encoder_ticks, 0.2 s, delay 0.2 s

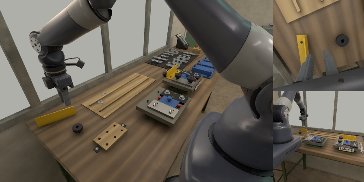R joints -15 61 55 0 64 110, 633 150 103, -1 0 -100, -99 10 1, 24. Torso joints 535. Base. Camera 157 352 438, 48 -69 -54, -81 -58 2
1882,2747,2676,2052,2773,3304,24,535,0,0,2048

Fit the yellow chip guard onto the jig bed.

1854,2888,2442,2050,2860,3490,24,535,0,0,2048
